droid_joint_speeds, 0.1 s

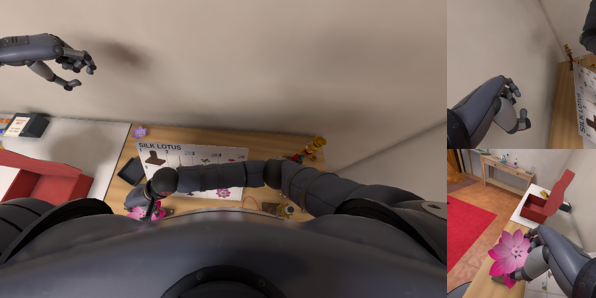R joints 32 -8 -92 94 40 -56 20, 142 270 203, -33 8 -94, 12 99 4, 46, tips 18 4 124, 15 87 125, 6 43 71, -10 40 63, -21 39 57. L joints 120 93 -115 107 -44 59 124, 443 346 495, 15 -31 -94, -48 81 -35, 17, tips 17 -25 107, 17 -69 108, 6 -44 75, -10 -40 66, -21 -39 59. Torso joints 918. Base. Head 0 66. Camera 108 0 806, 41 0 -91, 0 -100 0

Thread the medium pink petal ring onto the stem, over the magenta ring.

[0.00, 0.00, 0.00, -0.05, 0.03, 0.04, -0.04, 0.68, 0.000, 0.000, 0.000, 0.000, 0.000, 0.000, 0.000, 0.000, 0.000, 0.000, 0.000, 0.000, 0.000, 0.000, 0.000, 0.00, 0.00, 0.00, -0.02, 0.01, 0.01, -0.01, 0.83, 0.000, 0.000, 0.000, 0.000, 0.000, 0.000, 0.000, 0.000, 0.000, 0.000, 0.000, 0.000, 0.000, 0.000, 0.000, -0.001, 0.000, 0.000, 0.00, 0.00, 0.00]
